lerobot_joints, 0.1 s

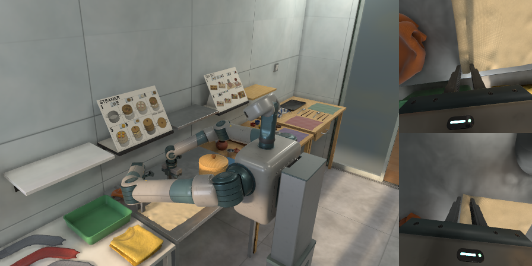R joints 83 16 -112 65 94 -66 -40, 714 -111 16, 0 0 -100, -100 0 0, 28. L joints 73 20 -91 66 -101 77 -43, 716 142 15, -1 0 -100, -100 0 1, 28. Torso joints 762. Base. Camera -455 1052 1126, 58 -71 -40, -77 -64 1
{"right_j1.pos": 83.3, "right_j2.pos": 15.6, "right_j3.pos": -112.1, "right_j4.pos": 65.3, "right_j5.pos": 93.8, "right_j6.pos": -65.6, "right_j7.pos": -39.8, "right_grip.pos": 22, "left_j1.pos": 73.3, "left_j2.pos": 20.5, "left_j3.pos": -91.3, "left_j4.pos": 65.9, "left_j5.pos": -101.4, "left_j6.pos": 77.3, "left_j7.pos": -43.1, "left_grip.pos": 22, "t1.pos": 762.0, "forward.pos": 0.0, "left.pos": 0.0, "turn_left.pos": 0.0}

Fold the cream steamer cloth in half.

{"right_j1.pos": 83.1, "right_j2.pos": 14.4, "right_j3.pos": -112.3, "right_j4.pos": 61.9, "right_j5.pos": 95.0, "right_j6.pos": -65.4, "right_j7.pos": -42.1, "right_grip.pos": 22, "left_j1.pos": 73.5, "left_j2.pos": 18.8, "left_j3.pos": -91.0, "left_j4.pos": 61.6, "left_j5.pos": -100.9, "left_j6.pos": 77.2, "left_j7.pos": -45.8, "left_grip.pos": 20, "t1.pos": 761.7, "forward.pos": 0.0, "left.pos": 0.2, "turn_left.pos": 0.0}
